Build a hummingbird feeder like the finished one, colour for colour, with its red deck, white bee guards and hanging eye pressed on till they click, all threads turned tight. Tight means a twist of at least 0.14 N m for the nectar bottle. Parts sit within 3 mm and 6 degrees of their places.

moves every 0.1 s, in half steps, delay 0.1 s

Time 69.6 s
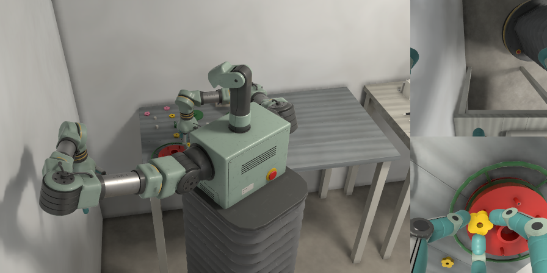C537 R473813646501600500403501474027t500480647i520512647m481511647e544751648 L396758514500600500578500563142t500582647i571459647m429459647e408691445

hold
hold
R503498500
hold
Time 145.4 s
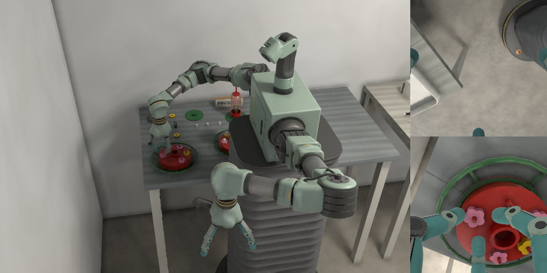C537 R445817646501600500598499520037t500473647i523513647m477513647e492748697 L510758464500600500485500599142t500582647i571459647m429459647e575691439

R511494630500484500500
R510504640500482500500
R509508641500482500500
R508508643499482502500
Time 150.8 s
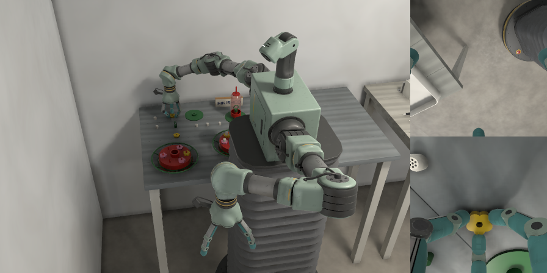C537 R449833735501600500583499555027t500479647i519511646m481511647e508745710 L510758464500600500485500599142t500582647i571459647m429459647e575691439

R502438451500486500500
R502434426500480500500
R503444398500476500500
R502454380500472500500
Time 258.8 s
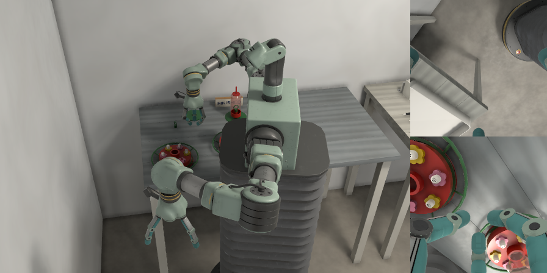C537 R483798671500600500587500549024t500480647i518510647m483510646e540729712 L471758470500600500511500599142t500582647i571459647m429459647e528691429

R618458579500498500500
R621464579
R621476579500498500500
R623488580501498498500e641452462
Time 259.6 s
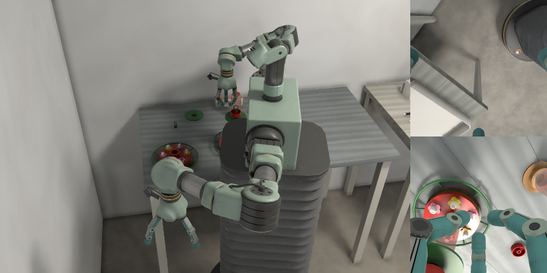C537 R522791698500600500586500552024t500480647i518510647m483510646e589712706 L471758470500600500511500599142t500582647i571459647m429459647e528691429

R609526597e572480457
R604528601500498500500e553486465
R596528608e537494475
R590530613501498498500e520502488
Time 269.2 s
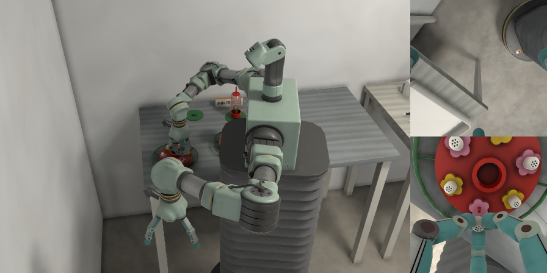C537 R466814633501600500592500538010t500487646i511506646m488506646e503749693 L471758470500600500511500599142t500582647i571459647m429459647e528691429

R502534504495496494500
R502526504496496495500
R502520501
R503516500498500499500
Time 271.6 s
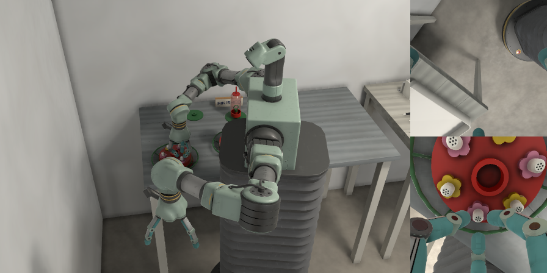C537 R467817634500600500592500540024t500480646i518510646m483510646e504750693 L471758470500600500511500599142t500582647i571459647m429459647e528691429

hold
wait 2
Rt500504500i496498500m503498500
hold
Ri496498500
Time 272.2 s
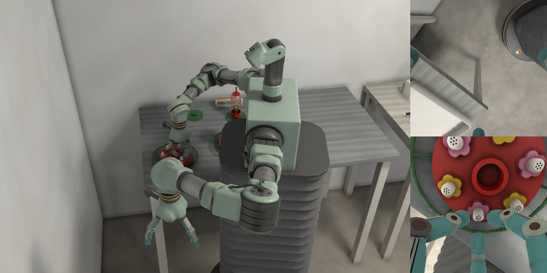C537 R467816633500600500592500540023t500480646i517510646m483509646e503750693 L471758470500600500511500599142t500582647i571459647m429459647e528691429

Rt500504501i496497500m503498501
Rt500504501i496497500m503499501
Rt500504500i496497500m504498500
Rt500506500i495498500m505498500
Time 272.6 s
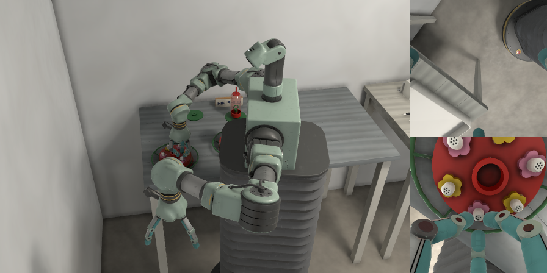C537 R467816633500600500592500540013t500485647i512507647m486507647e503750693 L471758470500600500511500599142t500582647i571459647m429459647e528691429

Rt500505500i495498500m505497500
Rt500505500i495498500m504498500
Rt500505500i495497500m505497500
R502502501t500505500m505497500
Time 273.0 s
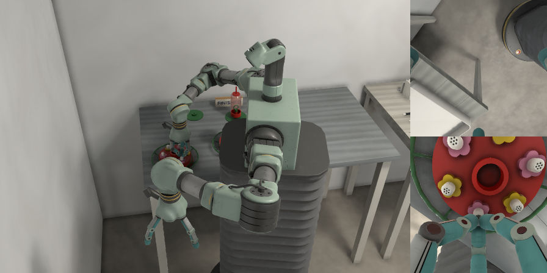C537 R467816633500600500592500540003t500491647i508505647m491505647e503750693 L471758470500600500511500599142t500582647i571459647m429459647e528691429

R502508501t500510495i487492492m513492492
R502518501t500507496i492495495m508495495
R502526501t500505497i494496496m506497496
R502530501t500506498i493496497m506496497
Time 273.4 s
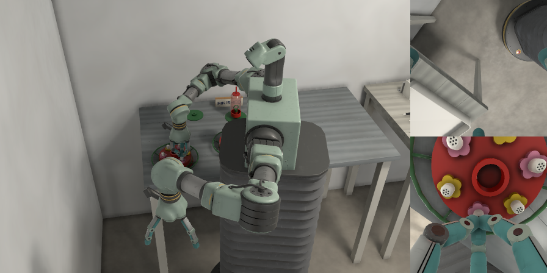C537 R467817633500600500592500540000t500493647i506504648m494504647e504751693 L471758470500600500511500599142t500582647i571459647m429459647e528691429

R502530501
R500534503t500508497i490494495m510494495
R500538503
R500540503
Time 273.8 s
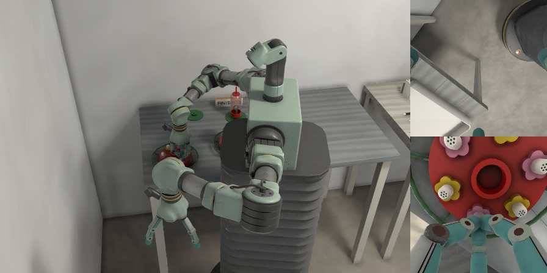C537 R467820633499600500592501540000t500494647i507505648m493505647e504752693 L472758470500600500511500599142t500582647i571459647m429459647e528691429

R502538504t500507496i488491493m511492493
Rt500505497i490491494m510492494
hold
hold
hold
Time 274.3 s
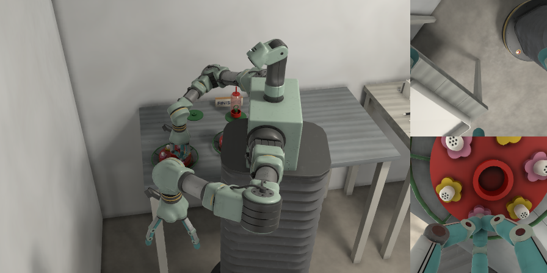C537 R466820633499600500592501540000t500496646i507507648m492507648e504752692 L472758470500600500511500599142t500582647i571459647m429459647e527690429

R505506504
R506480502
R497470500
R484468498i489492494
R455476493t500507497m510493495
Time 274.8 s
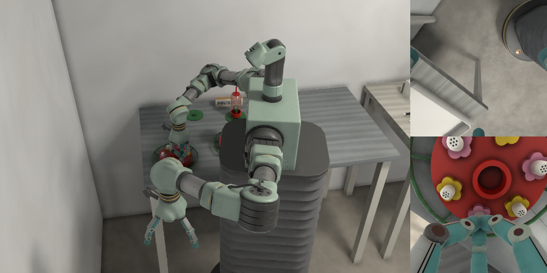C537 R465818633500600500592500540000t500494647i506505648m493505647e503751693 L470758470500600500511500599142t500582647i571459647m429459647e528691429

R430488489t500508496i488492493m511493494
R429502490t500509495i487491492m513492492
R445516493t500510495
R471526498t500511494i486491490m514492491
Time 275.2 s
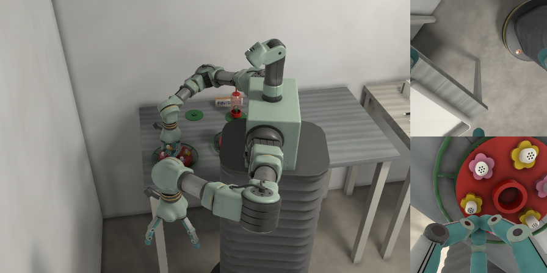C537 R456816632500600500592500540000t500494647i506504648m494504648e498750689 L471758470500600500511500599142t500582647i571459647m429459647e528691429

R489532501t500512494i484490490m515491490
R499532502t500506497i492494495m508495495
R502534504t500504498i494496496m506496496
R502538504t500507497i491493495m509494495
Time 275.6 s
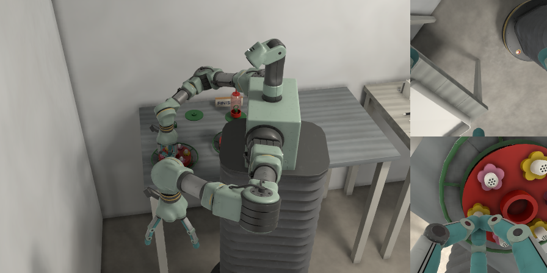C537 R453819631500600500592500540000t500494647i506504648m493504647e496751687 L471758470500600500511500599142t500582647i571459647m429459647e528691429

R500540503i490493494
R502538504m511493494
R504538505t500506497i488490493m512491493
Rt500506497i487489492m513490492
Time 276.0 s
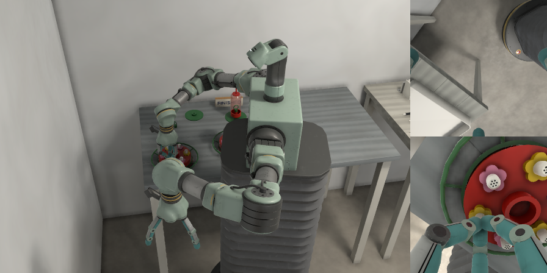C537 R452820631499600500592501540000t500497646i507507648m492507648e496752686 L472758470500600500511500599142t500582647i571459647m429459647e527690429

hold
Rt500507496i485488491m515489491
Rt500508496i484488490m516488490
R506522505t500509495i483487489m517488489
R506492505
R505474506t500511494i481486487m519487487
R500468513t500510495i483487489m517488489
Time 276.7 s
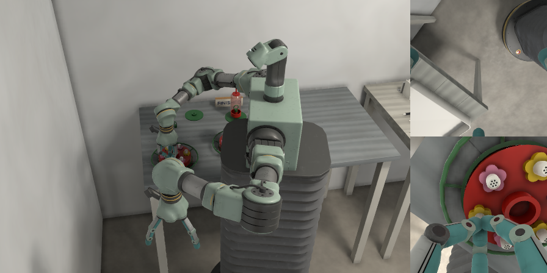C537 R452820631500600500592500540000t500496646i506507648m492506648e496752686 L472758470500600500511500599142t500582647i571459647m429459647e527690429

R485470529t500509495i485489490m515490491
R465480551t500510495
R455494561t500511494i484489489m516490490
R461510553t500512493i483488488m517489488
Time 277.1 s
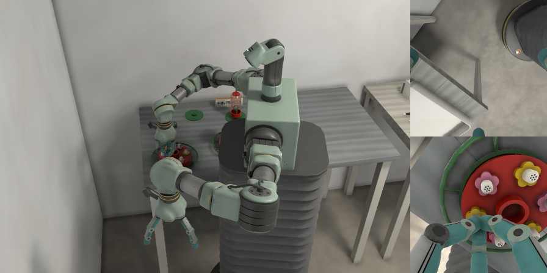C537 R450816635500600500592500540000t500495646i505505648m493505648e496749688 L471758470500600500511500599142t500582647i571459647m429459647e528691429

R475524536t500513493i482488487m518489487
R488532519t500514492i481487486m519488486
R497534508t500515492i480487485m520488486
R500532503t500508495i487491491m513492492
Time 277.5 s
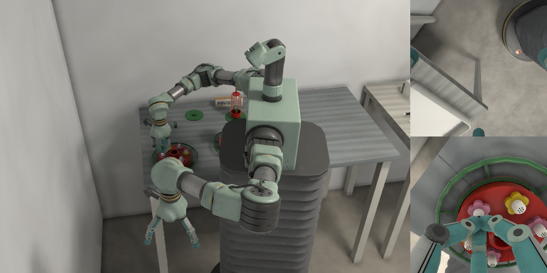C537 R444819642500600500592500540000t500495646i505505648m494504647e497749688 L471758470500600500511500599142t500582647i571459647m429459647e528691429

R500538503t500505498i491493495m509494495
R500542503
R500542503
Rt500506497i490492494
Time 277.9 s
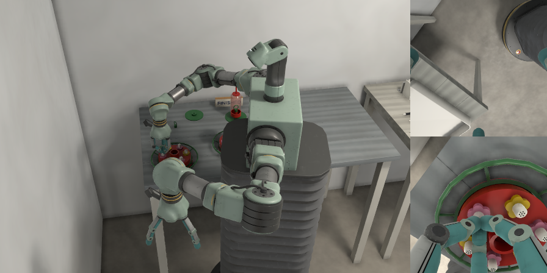C537 R444819642499600500592501539000t500496646i506506648m493505648e497749688 L472758470500600500511500599142t500582647i571459647m429459647e528691429

hold
hold
hold
hold
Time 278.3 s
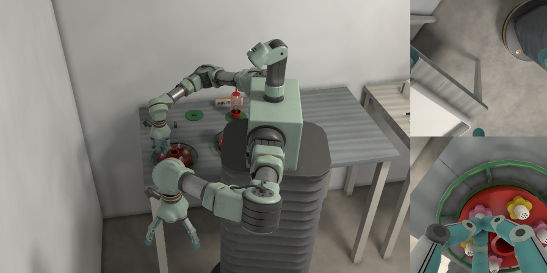C537 R444820642499600500592501540000t500497645i506508648m493507648e496750688 L472758470500600500511500599142t500582647i571459647m429459647e527690429

hold
hold
hold
R505508504
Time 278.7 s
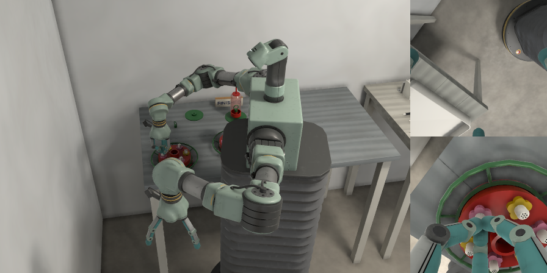C537 R444820642499600500592501540000t500497645i506508648m493507648e496750688 L472758470500600500511500599142t500582647i571459647m429459647e527690429

R508482503
R510472510
R512468520
R524474547m511493494
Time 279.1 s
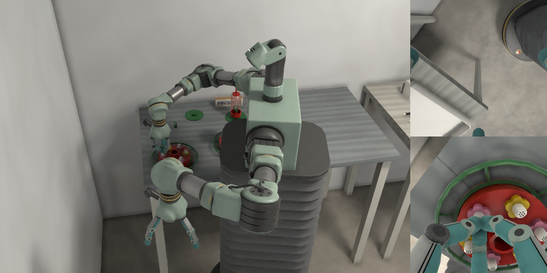C537 R444819643500600500592500540000t500496646i506506648m493505648e496748688 L471758470500600500511500599142t500582647i571459647m429459647e528690429

R536486571t500507496i488491493m512492493
R533502571t500508496i487491492m513492492
R524516554t500509495i486490491m514491491
R511528529t500510494i485490490m515491490
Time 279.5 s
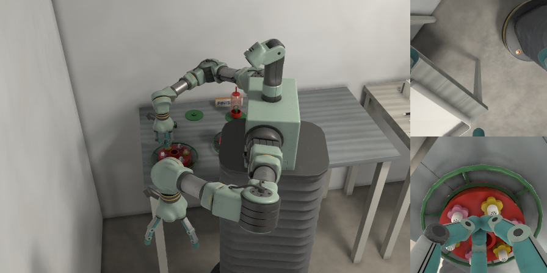C537 R448816651500600500592500540000t500495647i506505648m493504648e503745695 L471758470500600500511500599142t500582647i571459647m429459647e528691429

R503534512t500511494i485489489
R499534504t500509495i487491491m513492491
R500534503t500506497i491493494m510494494
R500538503
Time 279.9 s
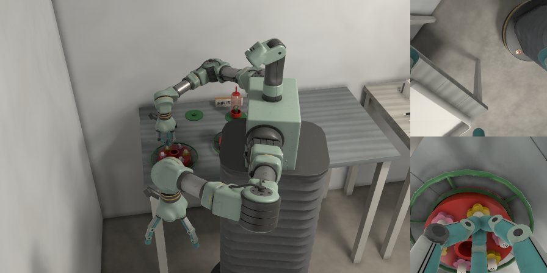C537 R449819655500600499592500540000t500495646i506505648m493505648e505747696 L471758470500600500511500599142t500582647i571459647m429459647e528691429

R500540503m510493495
R499542504
hold
hold
